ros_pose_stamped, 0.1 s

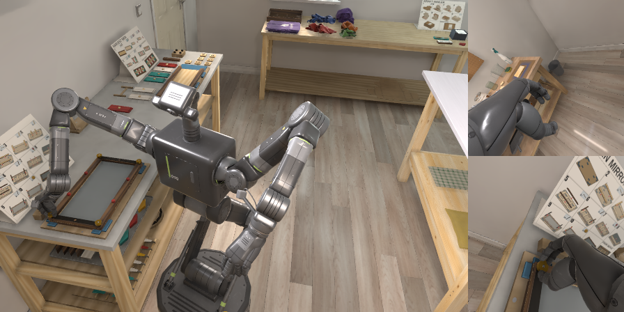R 388 -451 59, 0 0 -100, 14 -99 0, 16, tips 14 31 124, 24 62 125, 6 63 125, -10 41 57, -21 41 51. L 332 394 271, 0 0 -100, -95 30 0, 46, tips 15 -16 124, 24 -77 125, 6 -77 125, -10 -40 66, -22 -39 60. Base. Camera 832 674 1119, -68 -40 -62, -52 85 1
right_pose: {position: {x: 0.3879, y: -0.4509, z: 0.0594}, orientation: {x: 0.998, y: 0.070, z: -0.002, w: 0.000}}
right_gripper: {position: 0.0165}
right_thumb: {thumb_x: 0.0137, thumb_y: 0.0311, thumb_z: 0.1236}
right_index: {index_x: 0.0244, index_y: 0.0624, index_z: 0.1249}
right_middle: {middle_x: 0.0057, middle_y: 0.0628, middle_z: 0.1246}
right_ring: {ring_x: -0.0096, ring_y: 0.0408, ring_z: 0.0568}
right_little: {little_x: -0.0214, little_y: 0.0411, little_z: 0.0514}
left_pose: {position: {x: 0.3318, y: 0.3942, z: 0.2707}, orientation: {x: 0.592, y: -0.806, z: 0.001, w: 0.002}}
left_gripper: {position: 0.0459}
left_thumb: {thumb_x: 0.0148, thumb_y: -0.0161, thumb_z: 0.1242}
left_index: {index_x: 0.0237, index_y: -0.0769, index_z: 0.1252}
left_middle: {middle_x: 0.0057, middle_y: -0.0770, middle_z: 0.1248}
left_ring: {ring_x: -0.0103, ring_y: -0.0399, ring_z: 0.0657}
left_little: {little_x: -0.0216, little_y: -0.0389, little_z: 0.0598}
base: {forward: 0.0000, left: 0.0000, turn_left: 0.000}

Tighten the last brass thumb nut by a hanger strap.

right_pose: {position: {x: 0.3891, y: -0.4509, z: 0.0600}, orientation: {x: 0.986, y: -0.169, z: -0.001, w: -0.001}}
right_gripper: {position: 0.0019}
right_thumb: {thumb_x: 0.0172, thumb_y: 0.0440, thumb_z: 0.1201}
right_index: {index_x: 0.0225, index_y: 0.0556, index_z: 0.1227}
right_middle: {middle_x: 0.0058, middle_y: 0.0560, middle_z: 0.1219}
right_ring: {ring_x: -0.0101, ring_y: 0.0423, ring_z: 0.0561}
right_little: {little_x: -0.0210, little_y: 0.0415, little_z: 0.0509}
left_pose: {position: {x: 0.3319, y: 0.3944, z: 0.2708}, orientation: {x: 0.592, y: -0.806, z: 0.001, w: 0.002}}
left_gripper: {position: 0.0460}
left_thumb: {thumb_x: 0.0149, thumb_y: -0.0164, thumb_z: 0.1242}
left_index: {index_x: 0.0237, index_y: -0.0762, index_z: 0.1251}
left_middle: {middle_x: 0.0058, middle_y: -0.0769, middle_z: 0.1249}
left_ring: {ring_x: -0.0104, ring_y: -0.0401, ring_z: 0.0658}
left_little: {little_x: -0.0213, little_y: -0.0391, little_z: 0.0591}
base: {forward: -0.0002, left: 0.0000, turn_left: 0.000}
